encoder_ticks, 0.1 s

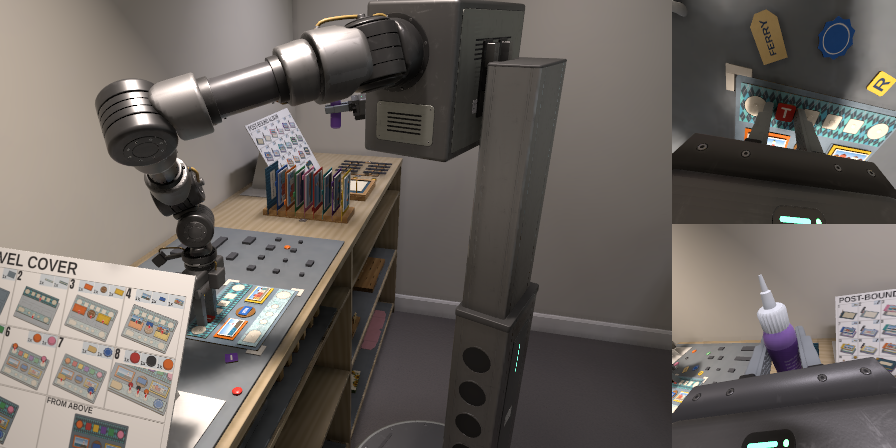R joints 42 72 -71 123 13 -13 -115, 555 -279 1215, 81 57 -14, 57 -82 0, 32. L joints 72 57 -121 104 -46 -20 -28, 373 411 886, 0 0 -100, 34 -94 0, 30. Torso joints 931. Base. Camera -383 982 1467, 54 -75 -38, -81 -59 0
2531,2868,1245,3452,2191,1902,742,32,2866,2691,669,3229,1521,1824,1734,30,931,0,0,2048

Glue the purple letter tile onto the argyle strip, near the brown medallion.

2530,2869,1244,3454,2193,1902,741,0,2891,2712,673,3269,1491,1819,1751,30,932,0,0,2048
